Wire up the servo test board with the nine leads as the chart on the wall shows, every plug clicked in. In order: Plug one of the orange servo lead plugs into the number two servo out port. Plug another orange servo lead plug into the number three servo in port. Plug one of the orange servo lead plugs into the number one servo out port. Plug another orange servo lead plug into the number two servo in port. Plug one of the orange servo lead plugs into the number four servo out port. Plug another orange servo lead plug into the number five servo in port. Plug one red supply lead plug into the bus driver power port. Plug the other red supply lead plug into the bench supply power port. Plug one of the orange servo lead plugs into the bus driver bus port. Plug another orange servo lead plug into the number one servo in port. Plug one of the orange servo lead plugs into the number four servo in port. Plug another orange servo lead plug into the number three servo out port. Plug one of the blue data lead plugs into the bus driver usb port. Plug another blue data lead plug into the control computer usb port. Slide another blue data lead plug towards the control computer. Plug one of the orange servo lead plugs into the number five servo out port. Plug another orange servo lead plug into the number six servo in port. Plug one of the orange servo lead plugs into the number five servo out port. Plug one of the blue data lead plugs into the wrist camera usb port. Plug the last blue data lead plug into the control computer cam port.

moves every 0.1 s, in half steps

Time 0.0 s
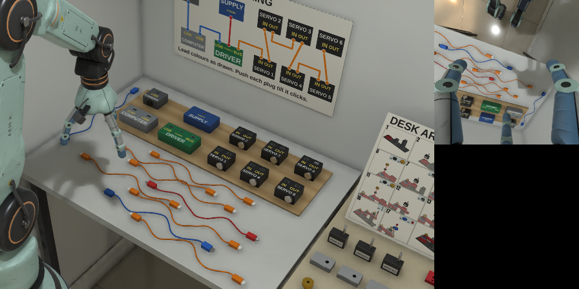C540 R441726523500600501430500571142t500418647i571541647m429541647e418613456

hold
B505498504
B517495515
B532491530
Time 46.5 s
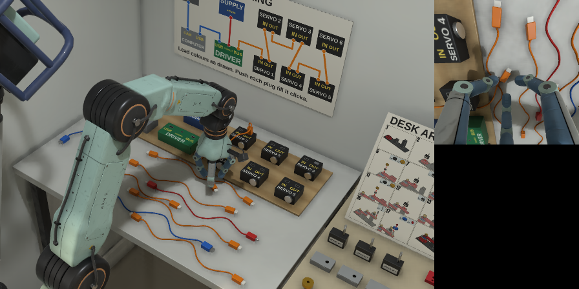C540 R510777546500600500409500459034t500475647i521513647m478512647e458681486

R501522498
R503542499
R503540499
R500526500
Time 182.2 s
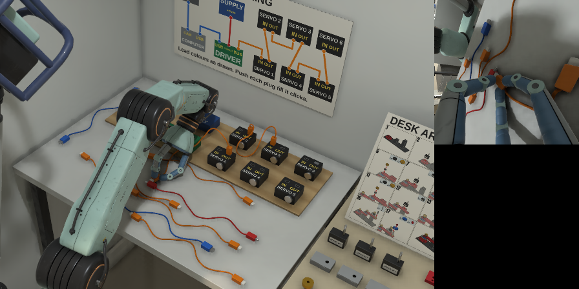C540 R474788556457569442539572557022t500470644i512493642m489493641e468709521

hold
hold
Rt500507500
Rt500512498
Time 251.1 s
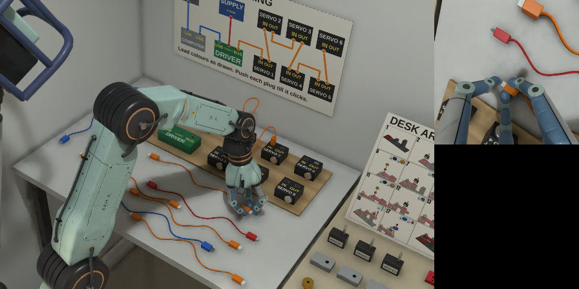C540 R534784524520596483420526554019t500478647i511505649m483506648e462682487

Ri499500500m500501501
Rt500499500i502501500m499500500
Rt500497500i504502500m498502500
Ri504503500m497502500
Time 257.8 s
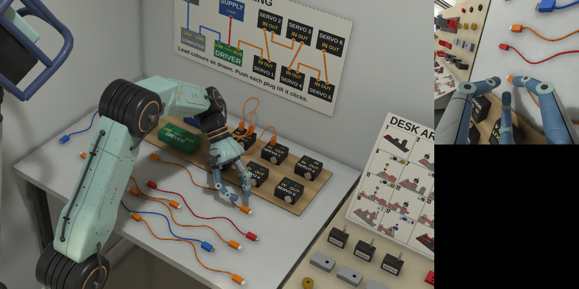C540 R529774529542570443454571553025t500480647i518510647m482510647e463689501

R492490514479514480500
R493494507487510487500
R496498502
hold
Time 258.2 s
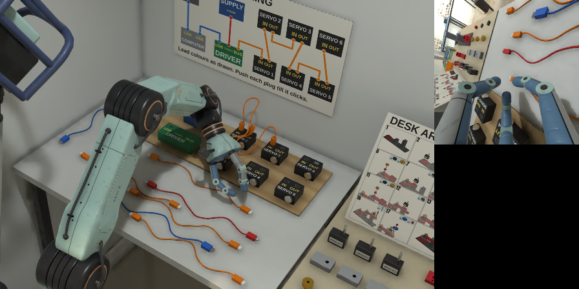C540 R527773531544560433465580549025t500480647i518510646m482510647e464693507

hold
R499506495500484500500
R497510489500468500500
R494510487500464500500
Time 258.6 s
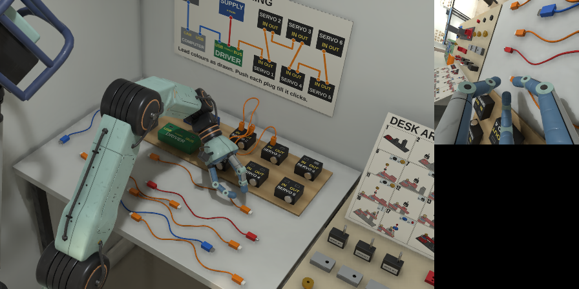C540 R527774530551560438460580544025t500480647i517510646m482510647e462691504

R495512490500466500500
R498520492500478500500
R500528496
R501522498
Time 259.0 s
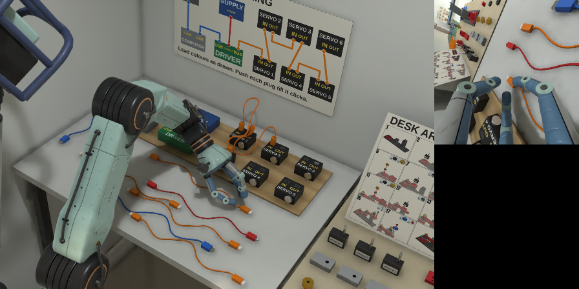C540 R527778528561559447453580537025t500480647i517510646m482510647e459688500

R501512498
hold
hold
hold
Rt500505500i496498500m505497500
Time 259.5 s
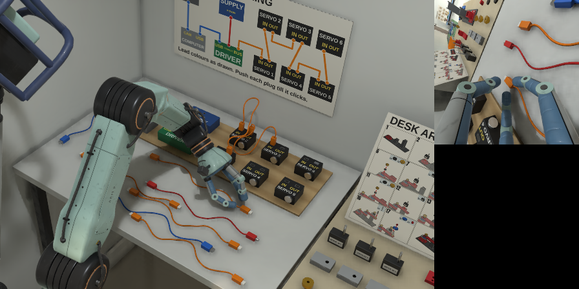C540 R527779528561560447453580537025t500480647i517510646m482510647e460688501

R499502502
R499504502t500505500i496497500m505497500
R500506500t500505500i496497500m506497499
R501506498t500505500i496497500m505497499
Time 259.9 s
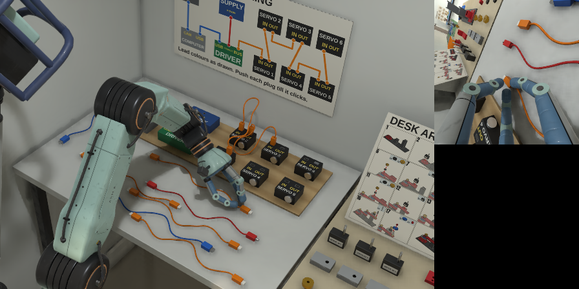C540 R527780528561560447453580537011t500487647i513507647m489506647e460688501

R500506500t500505500i495498500m505497500
R500506500t500505500i495498500m504498500
R500506500t500505500i495497500m504498500
R500506500t500505500i495497500m504498500
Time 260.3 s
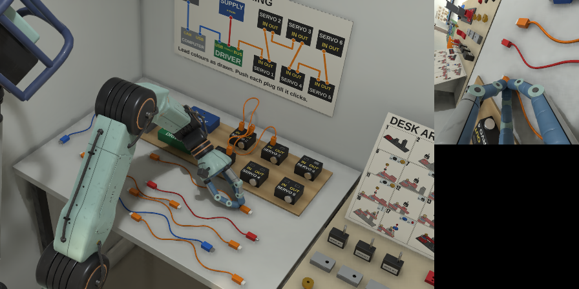C540 R527782528561560447453580537001t500492647i508505647m493504647e460689502

R500506500t500501499i499499499m502499499
R500504500t500505498i494496497m506496497
Rm507496496
hold
Rt500505498
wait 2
Rt500492499
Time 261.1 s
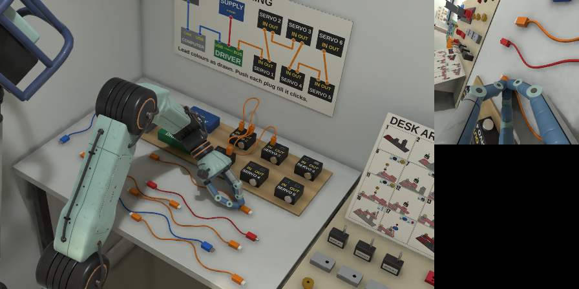C540 R527782528561560447453580537000t500493647i507504647m494504647e460689502

hold
hold
Rt500497500
hold
hold
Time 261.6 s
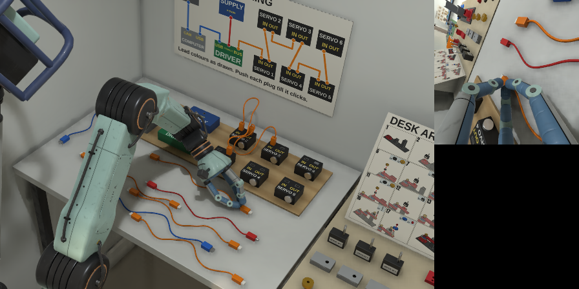C540 R527782528561560447453580537003t500485646i507502647m494501647e460689502

hold
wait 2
R500490500
R500478500
R500472500
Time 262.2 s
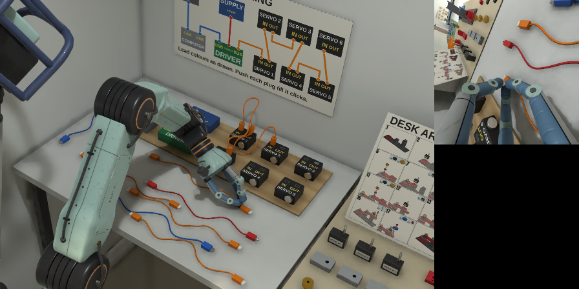C540 R527779528561560447453580537003t500485647i507502647m494501647e460688501

R500470500
R500466500
R500464500
R500478500
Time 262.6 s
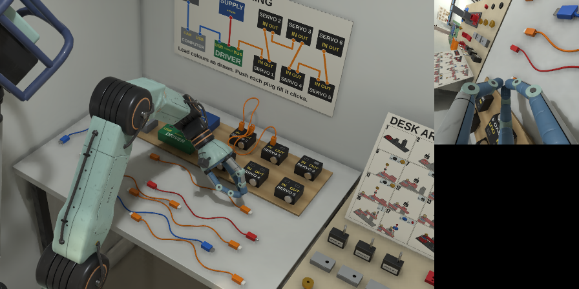C540 R527772528561560448453580537003t500485647i507502647m494501647e458686498

hold
hold
R487502511t500499500i508507500m493506500
R474504519t500495500i511509500m488509500
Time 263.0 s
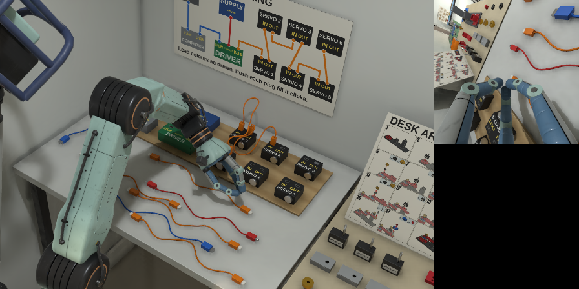C540 R525772530561560447453580537007t500484647i509504646m492504646e458686498

R477512519
R487518511
R495512504
hold
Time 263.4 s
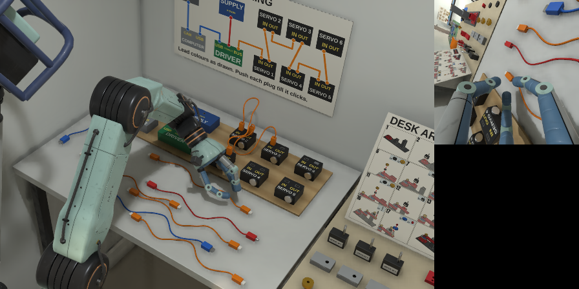C540 R523775532561559447453580537025t500480647i518510647m483510647e457687500

R500500500
hold
R503502499
R515514491
R530526481
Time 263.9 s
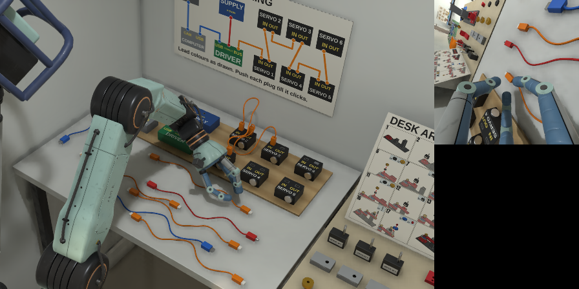C540 R525777531561560447453580537025t500480647i518511647m482510647e458688501

R537532478
R535532481
R523528486
R510522492
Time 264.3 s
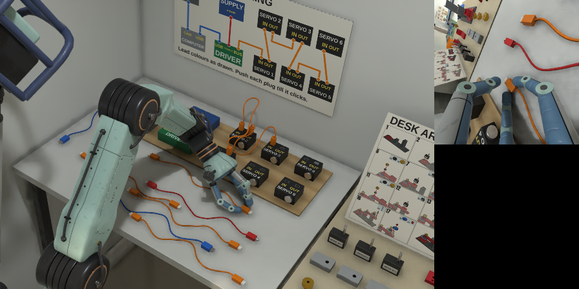C540 R531783527561560447453580537025t500480647i518511647m482510647e462690502

R501514498
R500510500
hold
Rm499504501
hold
Ri500504501m499506502
Rt500505500i495501501m503502502
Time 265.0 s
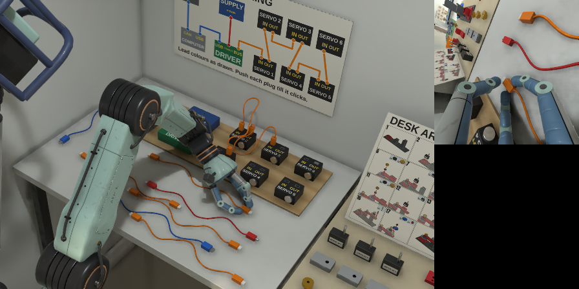C540 R531784527561559447453580537023t500480647i518508646m483507645e462690503

Ri495500500m503501501
R501506498t500505500m504501501
R501508498t500505500i495499500m505500500
R500508500t500505500i500502500m500503500
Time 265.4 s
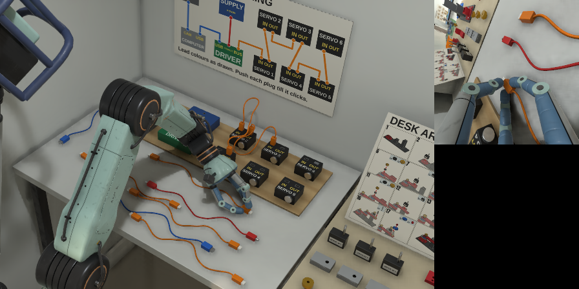C540 R531785527561559447453580537013t500486647i514505646m486504646e462690503

R500510500t500505500
R500510500t500505500m500505501
R500512500t500501500i499504501m501505501
R501514498t500510494i486497494m513498494
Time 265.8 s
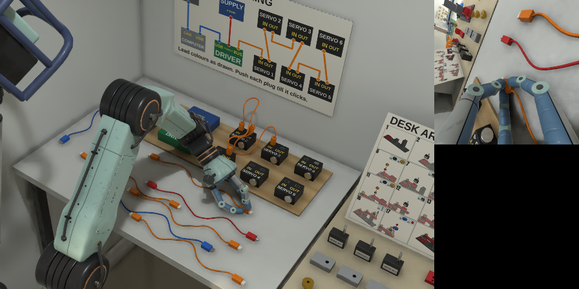C540 R531785527561559447454581537010t500489647i514503645m486502645e462691504

R501516498t500521486i475491484m525492484
R501516498t500528480i468488476m532489476
R500516500i469488476m531489477
R500516500t500526482
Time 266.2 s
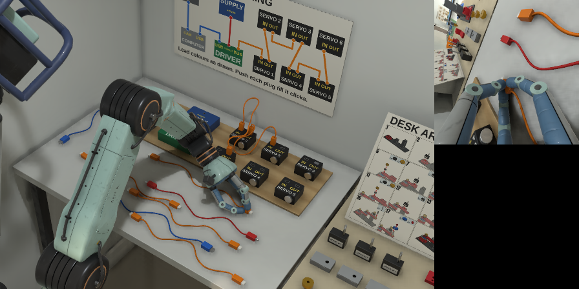C540 R531786527561559447454581537006t500490646i512501644m488499643e463691504

hold
hold
Rt500493499
Rt500489498
